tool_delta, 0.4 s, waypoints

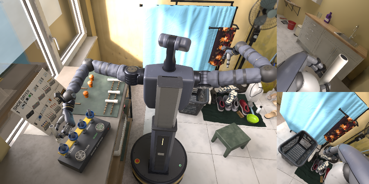R 669 851 1206, 0 100 0, 11 0 99, 96, tips 15 -12 123, 21 106 124, 4 106 125, -13 107 122, -28 104 102. L -439 839 550, -55 43 -72, -79 1 61, 17, tips 15 -30 124, 23 -62 125, 6 -62 125, -10 -42 56, -22 -42 51. Base. Camera 1113, -1 70 72, 100 1 0

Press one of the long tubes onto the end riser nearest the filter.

R500501500 L492496508500503499485t501488497i499507498m500507498r500500501l500500500 B500500500
